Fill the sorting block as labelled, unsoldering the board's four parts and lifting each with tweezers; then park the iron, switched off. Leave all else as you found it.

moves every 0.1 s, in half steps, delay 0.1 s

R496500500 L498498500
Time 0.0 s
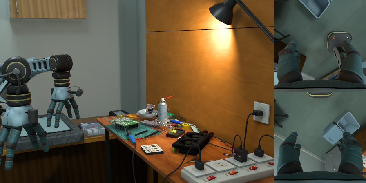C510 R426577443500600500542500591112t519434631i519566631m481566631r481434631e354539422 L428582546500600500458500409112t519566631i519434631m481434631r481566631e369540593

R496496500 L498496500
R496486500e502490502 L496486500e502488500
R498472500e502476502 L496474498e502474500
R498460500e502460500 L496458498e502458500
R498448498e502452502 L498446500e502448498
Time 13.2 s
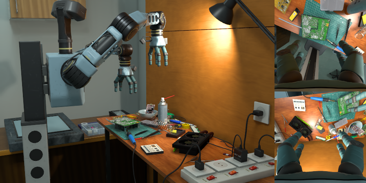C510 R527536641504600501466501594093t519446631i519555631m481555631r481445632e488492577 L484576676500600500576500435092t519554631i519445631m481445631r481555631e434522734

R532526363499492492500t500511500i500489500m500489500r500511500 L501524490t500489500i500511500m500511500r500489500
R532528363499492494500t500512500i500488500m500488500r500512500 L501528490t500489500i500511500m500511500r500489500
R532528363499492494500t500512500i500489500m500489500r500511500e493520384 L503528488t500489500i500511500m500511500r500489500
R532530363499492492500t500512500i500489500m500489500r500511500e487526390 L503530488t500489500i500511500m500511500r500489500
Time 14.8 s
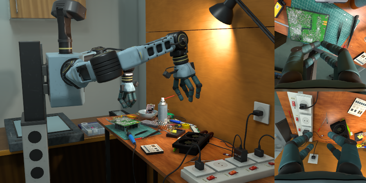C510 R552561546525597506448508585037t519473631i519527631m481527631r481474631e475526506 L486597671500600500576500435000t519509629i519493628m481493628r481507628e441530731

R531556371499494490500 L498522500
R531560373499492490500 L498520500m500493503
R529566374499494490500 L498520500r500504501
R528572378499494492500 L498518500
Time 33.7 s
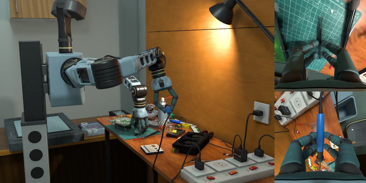C510 R532575563526596491403526501013t518486630i519515631m481515630r481484630e475532505 L502628653500600500576500435003t519509631i519489632m481486631r481514631e461546711

L498502500502500498500
L496498500509500491500
L494492497520500482500
L493490495527500477500t500501500
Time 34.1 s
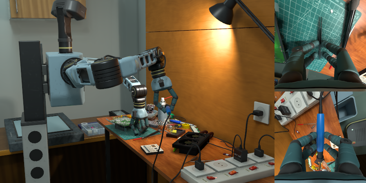C510 R532575563526596491403526501013t518486630i519515631m481515630r481484630e475532505 L502628653501600502576500435003t519509631i519490631m481486631r481514631e461546711

L493490493529500473500
L491492493531500473500t500501500i500503499
L491492493531500475500
L491494493531500475500t500499500
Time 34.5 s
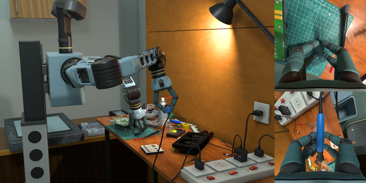C510 R532575563526596491403526501013t518486630i519515631m481515630r481484630e475532505 L502626652516597519576500435004t519511631i519490631m481486631r481514631e464542706

L493494493531500475500t500497500
L493494493531500473500
L493494495529500475500
L493496495520500482500
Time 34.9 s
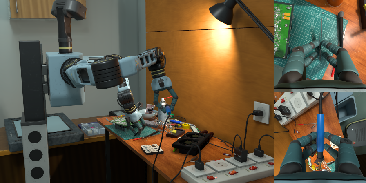C510 R532575563526596491403526501013t518486630i519515631m481515630r481484630e475532505 L501625651531588536576500435003t519510632i519491631m481486631r481514631e468541697

hold
hold
hold
Lt500500499i500499500m500502500r500498500
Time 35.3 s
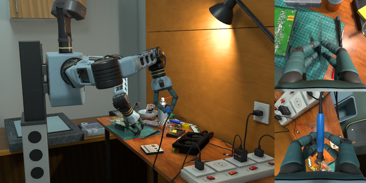C510 R532575563526596491403526501013t518486630i519515631m481515630r481484630e475532505 L501625651537582544576500435002t519509632i519491631m481486631r481514631e469541692

L498498502t500502499
hold
Li500502499m500502500r500498500
Lt500499499i500503499
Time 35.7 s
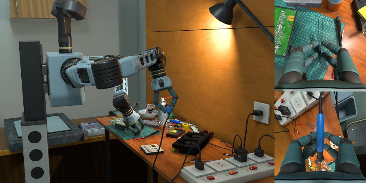C510 R532575563526596491403526501013t518486630i519515631m481515630r481484630e475532505 L501625651537582544576500435006t519511631i519489631m481488631r481512631e469541692

Lt500497500m500502500r500498500
Lt500498501i500502500m500502500r500498500
Lt500498501m500502500r500498500
Lt500498500m500502499r500498499
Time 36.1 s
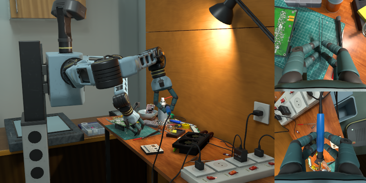C510 R532575563526596491403526501013t518486630i519515631m481515630r481484630e475532505 L501625651537582544576500435004t519510631i519490631m481490631r481510631e469541692

Lt500497499m500503499r500497499
Lt500497498i500502499
Li500503499m500502500r500498500
hold
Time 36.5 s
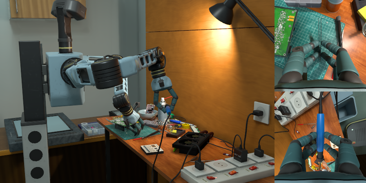C510 R532575563526596491403526501013t518486630i519515631m481515630r481484630e475532505 L501625651537582544576500435003t519509631i519490632m481491630r481509630e469541692

Lt500501500i500500499m500503499r500497499
Lt500502501m500505498r500495498
Lt500503502m500507498r500493498
Rt500524488i500460470r500538472 Li500502499m500507497
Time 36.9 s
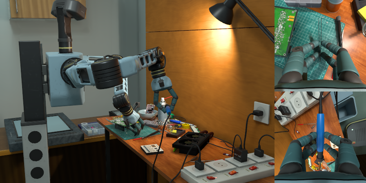C510 R532575563526596491403526501013t518486630i519515631m481515630r481484630e475532505 L501625651537582544576500435004t519510631i519489631m481491631r481509631e469541692

Lt500500501i500503500m500508497
Lt500498499i500502500r500492496
Li500500501m500508496
hold
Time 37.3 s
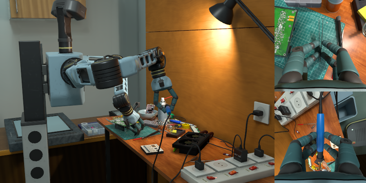C510 R532575563526596491403526501013t518486630i519515631m481515630r481485630e475532505 L501625651537582544576500435004t519511632i519491631m481492631r481508631e469541692

Lt500501499i500498500m500502499r500498499
Lt500504500i500496500m500503499r500497499
Lm500505498r500495498
Li500497500m500507497r500493497
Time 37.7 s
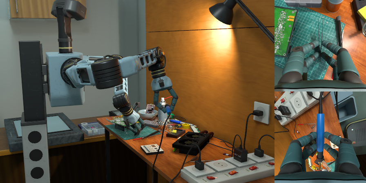C510 R532575563526596491403526501013t518486630i519515631m481515630r481485630e475532505 L501625651537582544576500435005t519511631i519489631m481491631r481509631e469541692

Lm500508497r500492497
hold
Rt500523489
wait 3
L494476499
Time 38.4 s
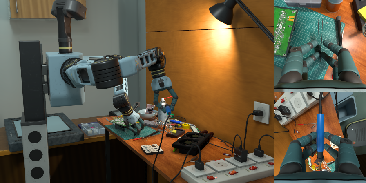C510 R532575563526596491403526501013t519486630i519515630m481515630r481485630e475532505 L501625651537582544576500435011t519514632i519486631m481492631r481508631e469541692

L486456496
L469448488
L455458485
L451470484
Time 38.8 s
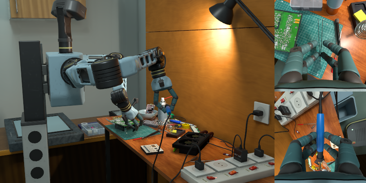C510 R532575563526596491403526501013t519486630i519515630m481515630r481485630e475532505 L497618649537582544576500435011t519514632i519486631m481492631r481508631e469538693

L459480491
L474488495
hold
hold
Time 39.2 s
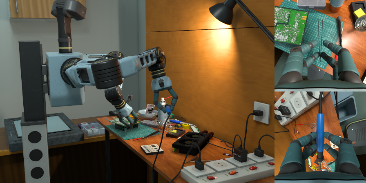C510 R532575563526596491403526501013t518486630i519515630m481515630r481485630e475532505 L491615648537582544576500435011t519514632i519486631m481492631r481508631e469536693

hold
B500500499
B498499490
B496498475
B493497457
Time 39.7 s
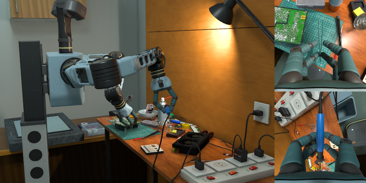C510 R531575560525596490403526503013t518486630i519515630m481515630r481485630e474532504 L492615646538582543575500434011t519514632i519486631m481492631r481508631e470536691

B490497444
B489496436
B489496434
B489496437
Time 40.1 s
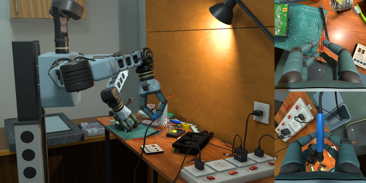C510 R516575537524596486405526519013t518486630i519515630m481515630r481485630e453532492 L492614628545582536563500422011t519514632i519486631m481492631r481508631e477536678

B491496447
B494497461
B497499479
hold
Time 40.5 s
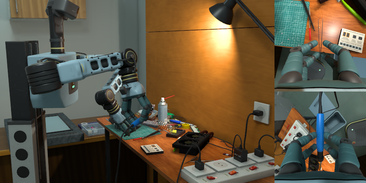C510 R501575519522596483409526533013t518486630i519515630m481515630r481485630e430532484 L490614613549582530551500414011t519514632i519486631m481492631r481508631e483536663

hold
hold
hold
hold
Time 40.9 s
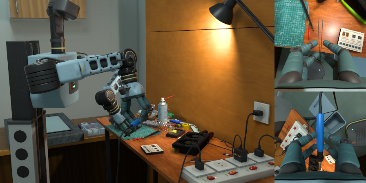C510 R501575520521596483409526533013t518486630i519515630m481515630r481485630e429532483 L491615613549582529551500414011t519514632i519486631m481492631r481508631e484536663

hold
hold
hold
hold
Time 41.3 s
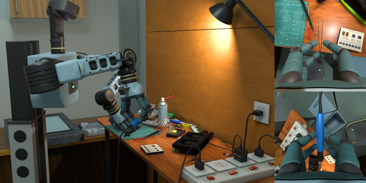C510 R501575519521596483409526533013t518486630i519515630m481515630r481485630e429532483 L490615613549582529551500414011t519514632i519486631m481492631r481508631e484536662

hold
hold
hold
hold
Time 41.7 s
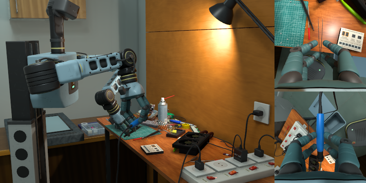C510 R501575519521596483409526533013t518486630i519515630m481515630r481485630e429532483 L490615613549582530551500414011t519514632i519486631m481492631r481508631e484536662

L497498506498500502500
L494496519490498517500
L487492539480498534500
L483490560468496551500
